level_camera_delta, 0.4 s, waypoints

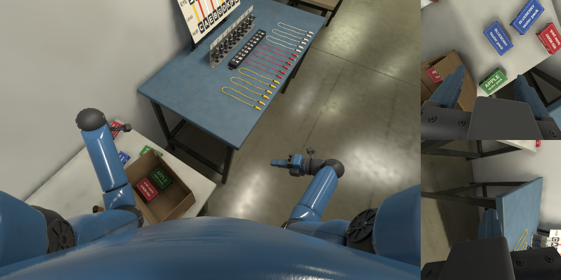R 285 807 325, -75 57 34, -52 -82 24, 0. L -402 698 343, -21 98 6, -20 -11 97, 80. Base. Head 0 61. Camera 1733, 0 88 48, 100 0 0

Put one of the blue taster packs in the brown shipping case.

R500500500 L456561520501448486500 B500500500 E501500
